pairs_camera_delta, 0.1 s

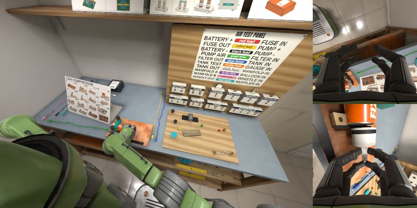R -167 182 757, 14 -3 99, 16 -99 -5, 9, tips 19 -13 146, 18 12 147, -18 5 145, -18 -5 145. L -531 239 590, -11 62 78, -84 -47 26, 37, tips 18 27 146, 18 -27 147, -18 -26 146, -18 26 146. Base. Camera 747, 0 -67 -74

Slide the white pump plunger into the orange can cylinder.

R: position x=-1 y=+0 z=+0 rotation rx=-0.3 ry=+0.6 rz=+0.2 grip=-9 thumb thumb_x=+0 thumb_y=+11 thumb_z=-5 index index_x=+2 index_y=-18 index_z=-8 middle middle_x=+0 middle_y=-14 middle_z=-7 ring ring_x=+0 ring_y=+14 ring_z=-7 | L: position x=+0 y=+0 z=+0 grip=+1 thumb thumb_x=+0 thumb_y=+0 thumb_z=+0 index index_x=+0 index_y=-1 index_z=+0 middle middle_x=+0 middle_y=+0 middle_z=+0 ring ring_x=+0 ring_y=+0 ring_z=+0 | base forward=+0 left=+0 turn_left=+0.0
